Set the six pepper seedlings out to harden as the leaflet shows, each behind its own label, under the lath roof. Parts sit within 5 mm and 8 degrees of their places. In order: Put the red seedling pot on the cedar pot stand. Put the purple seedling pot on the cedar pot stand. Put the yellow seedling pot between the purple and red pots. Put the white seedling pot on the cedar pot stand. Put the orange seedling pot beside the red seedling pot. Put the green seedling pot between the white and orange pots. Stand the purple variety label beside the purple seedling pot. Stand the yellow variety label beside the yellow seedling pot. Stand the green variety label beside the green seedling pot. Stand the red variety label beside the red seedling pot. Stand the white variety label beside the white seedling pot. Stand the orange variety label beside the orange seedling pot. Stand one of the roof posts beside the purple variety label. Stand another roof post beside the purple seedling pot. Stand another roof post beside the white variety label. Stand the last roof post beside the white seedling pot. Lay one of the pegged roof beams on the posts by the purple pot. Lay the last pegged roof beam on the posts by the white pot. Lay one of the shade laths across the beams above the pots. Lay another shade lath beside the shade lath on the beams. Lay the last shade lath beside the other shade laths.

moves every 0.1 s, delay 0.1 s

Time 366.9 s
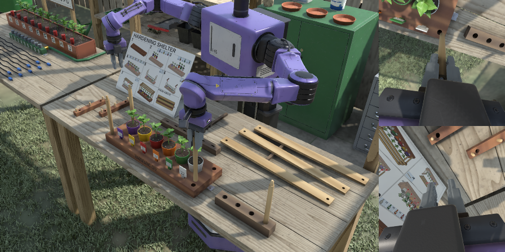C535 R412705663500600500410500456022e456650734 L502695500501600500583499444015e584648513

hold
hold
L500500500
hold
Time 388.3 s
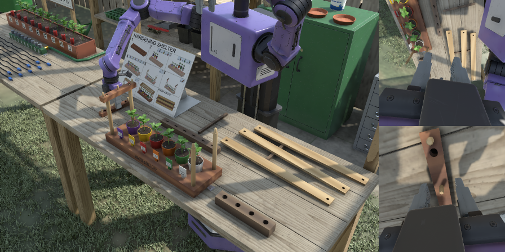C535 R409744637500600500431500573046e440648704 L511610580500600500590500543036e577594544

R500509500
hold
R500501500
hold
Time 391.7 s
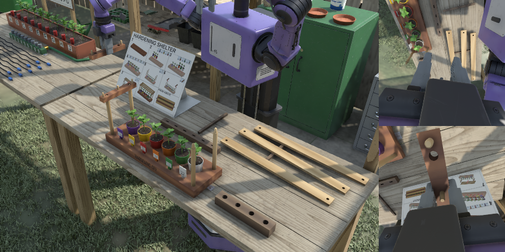C535 R409674637500600500432500573025e447626711 L512610580500600500590500543036e577594544

B491500496
B477500490
B460501482
B448501476
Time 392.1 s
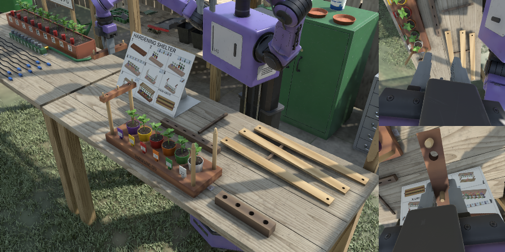C535 R412675641501600501433500574025e451625714 L513611583501600501591499542036e578594546

R506496506 B441501473
B442501475
B450501477
B463501483
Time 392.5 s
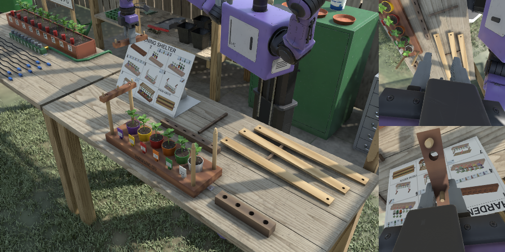C535 R433674666499600500438500579025e474626733 L531610601499600500594501535036e590594557

B480500492
B494500501
B501500512
R497502497 B502500523
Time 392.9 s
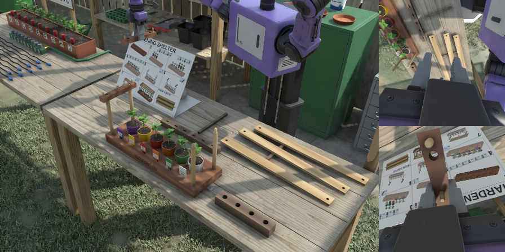C535 R439674672500600500440500580025e485626742 L535610606500600500594500534036e595594562

R500500498 B501500535
R503498499500499500500 L504499500500499500500 B500500545
R503498499 B499500555
B499500563
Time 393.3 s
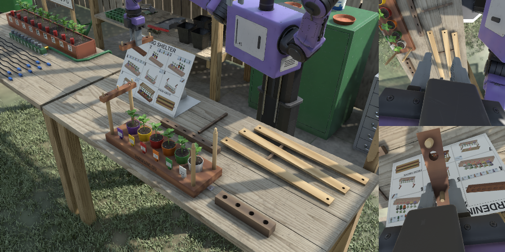C535 R438674656500600500432500573025e478626732 L540610600500600500590500543036e603594562

R500500498 L500500499 B500500570
B500500576
B500500582
L502500499 B500500586
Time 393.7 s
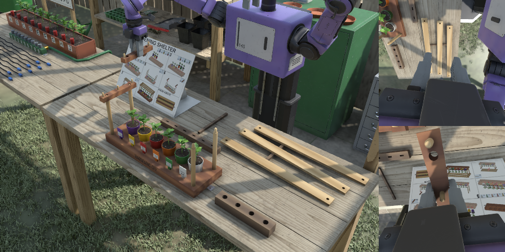C535 R442674627500600500419500558025e468625710 L554610591500600500580500560036e622594567

R502499500 B500500588
B500500588
B500500588
B500500585
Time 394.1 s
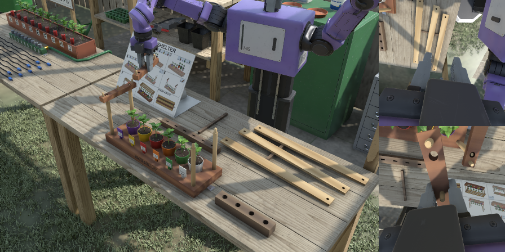C535 R456674592500600501407500537025e461625680 L574610585500600500563500578036e645594578

B500500582
B500500576
B500500570
R500499501 L500500501 B500500561
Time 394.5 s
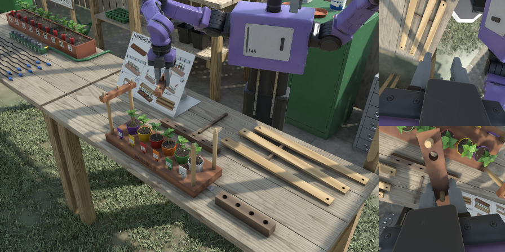C535 R476674565500600501401500515025e460625650 L592610583500600500544500590036e663594593

L499500501 B500500553
B500500543
R499500501 B500500533
R499500501 B500500522
